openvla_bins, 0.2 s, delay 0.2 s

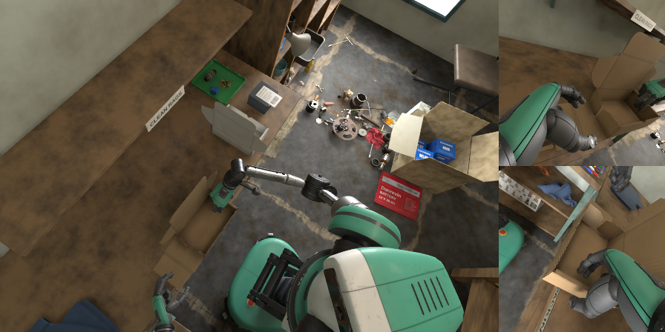R -104 154 1126, -6 29 96, -61 75 -26, 42, tips 15 19 124, 23 76 126, 6 76 125, -10 41 61, -22 40 55. L -249 414 942, 42 -44 79, 80 60 -10, 60, tips 15 -11 125, 24 -85 126, 6 -85 125, -10 -40 66, -21 -39 59. Base. Camera 1965, 13 -37 -92

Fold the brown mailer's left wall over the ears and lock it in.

127 129 128 131 132 130 253 128 120 128 128 134 128 128 136 128 128 128 128 128 128 129 126 148 127 118 115 138 177 128 128 128 128 128 128 128 128 128 128 128 128 128 128 128 128 128 128
